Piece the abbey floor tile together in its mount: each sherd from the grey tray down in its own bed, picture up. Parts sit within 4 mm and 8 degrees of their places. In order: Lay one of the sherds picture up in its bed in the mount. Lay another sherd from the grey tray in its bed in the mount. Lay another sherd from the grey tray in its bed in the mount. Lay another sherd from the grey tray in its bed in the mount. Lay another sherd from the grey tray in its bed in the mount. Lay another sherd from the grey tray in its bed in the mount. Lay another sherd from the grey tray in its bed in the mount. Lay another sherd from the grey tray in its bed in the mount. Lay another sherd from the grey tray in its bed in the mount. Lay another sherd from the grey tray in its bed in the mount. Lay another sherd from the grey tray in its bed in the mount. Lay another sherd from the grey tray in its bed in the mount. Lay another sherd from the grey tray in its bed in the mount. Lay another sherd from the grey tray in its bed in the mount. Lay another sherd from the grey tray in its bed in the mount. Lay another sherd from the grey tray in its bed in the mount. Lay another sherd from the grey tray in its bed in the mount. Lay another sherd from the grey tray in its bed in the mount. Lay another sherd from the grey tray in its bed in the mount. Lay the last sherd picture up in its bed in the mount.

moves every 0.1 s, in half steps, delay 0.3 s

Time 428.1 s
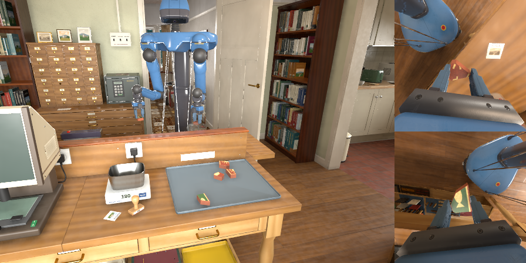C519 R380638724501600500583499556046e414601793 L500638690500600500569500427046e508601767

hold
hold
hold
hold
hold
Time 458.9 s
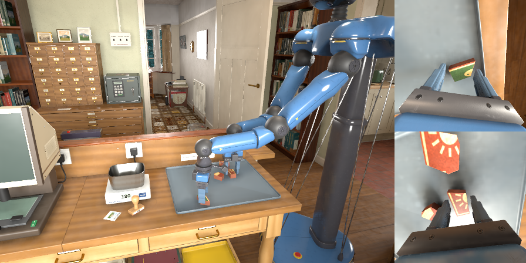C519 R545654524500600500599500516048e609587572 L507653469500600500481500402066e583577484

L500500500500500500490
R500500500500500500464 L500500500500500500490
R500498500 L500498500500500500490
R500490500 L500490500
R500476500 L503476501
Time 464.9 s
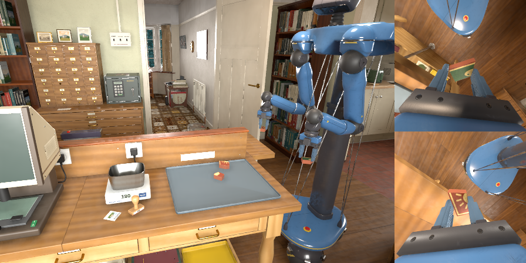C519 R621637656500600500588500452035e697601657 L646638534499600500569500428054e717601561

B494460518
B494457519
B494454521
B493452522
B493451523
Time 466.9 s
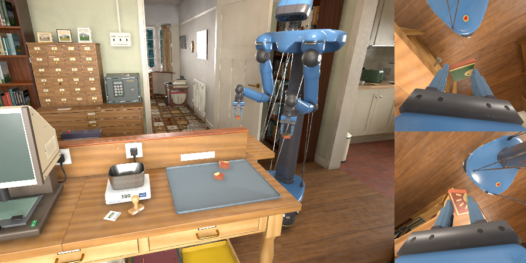C519 R586638734500600500599500485035e659601758 L651638627499600499590500455054e710601675

B494456520
B494458519
B494461518
B494464517
B495467515
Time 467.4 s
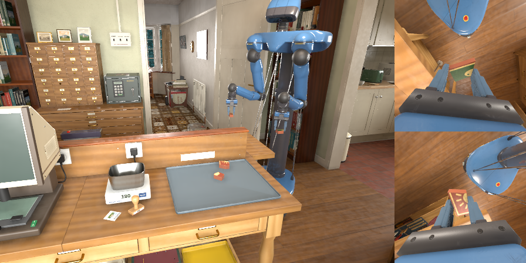C519 R573638752500600500600500493035e642601785 L647638651500600499593500464054e700601707

B495469513
B496473512
B497477511
B497481509
L501500497 B497484507
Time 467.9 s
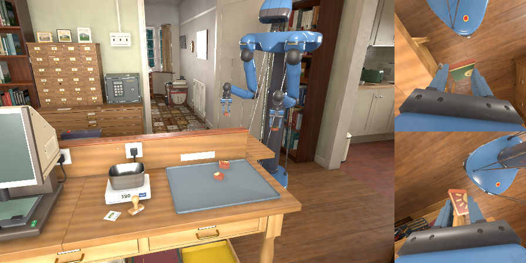C519 R565638762500600500600500499035e633601797 L644638665500600499595500468054e695601722

B498488505
B499492504
B499496502
B500497502
B503492505
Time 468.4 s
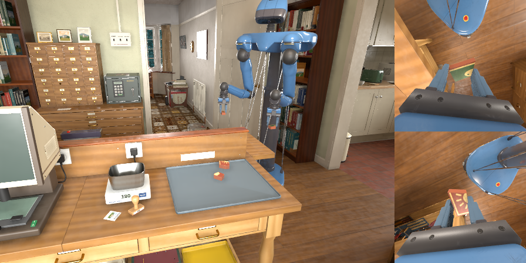C519 R560638767500600500600500501035e626601805 L642638673500600499596500471054e691601732

B506484510
B509475515
B512467520
B515460524
B517454528
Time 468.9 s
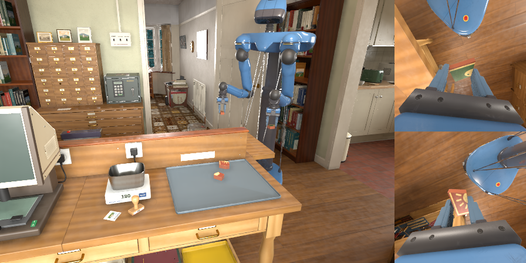C519 R556637767500600501600500504035e622601807 L640638675499600500596501473054e688601736

B519449532
B521445536
B523441538
B524438539
B525437540
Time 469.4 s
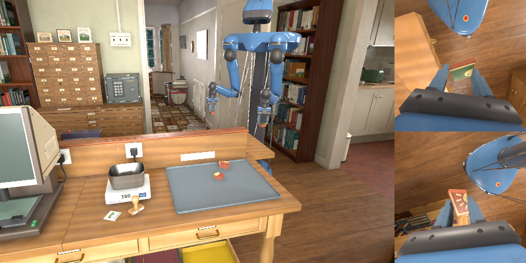C519 R529637769500600500599500516035e589601817 L624638687499600499599500485054e663601754

B525436541
B525436541
B524438540
B523441538
B521444535
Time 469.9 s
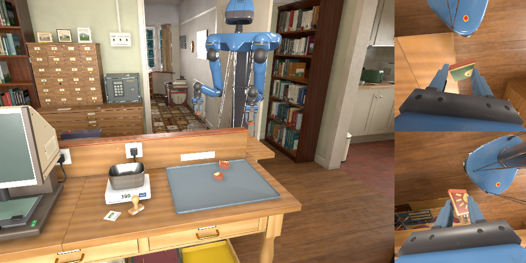C519 R499638767500600500596500529035e556601822 L604638699500600499600500499054e637601769

B519448533
B517454529
B515461525
B512468521
B509475516
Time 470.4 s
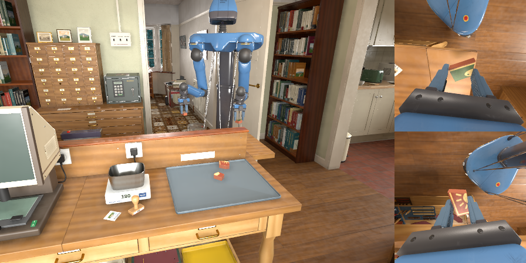C519 R470638760500600500591499542035e517601823 L583638708500600499599500513054e606601782

B506482511
B503491506
B502495505
B505491511
B510481522
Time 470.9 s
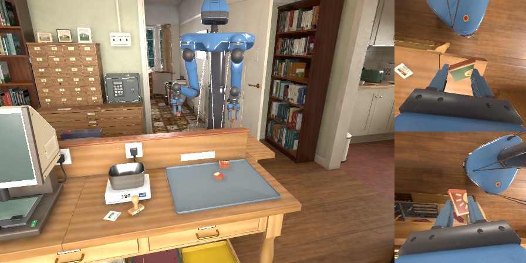C519 R457638756500600500588499548035e498601821 L573638711500600499598500519054e589601786

B515470535
B520461545
B525454554
B528449561
B530446566
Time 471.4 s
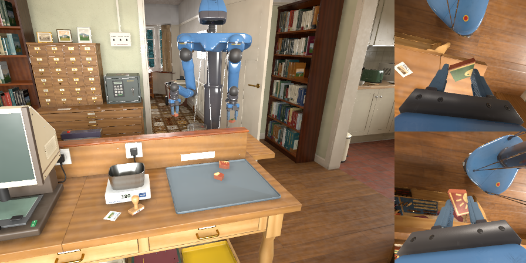C519 R451637748499600500583500555035e487601817 L571638713499600499596501527054e581601789

B532444569
B532444570
B532445569
B530448564
B527452558
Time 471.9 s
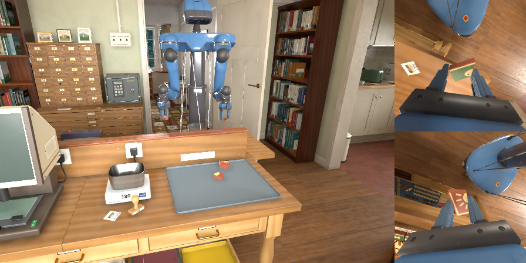C519 R432637721500600500567500574035e452601798 L557638716500600499587500550054e550601792

B522458551
B518466542
B513475531
B508484520
hold
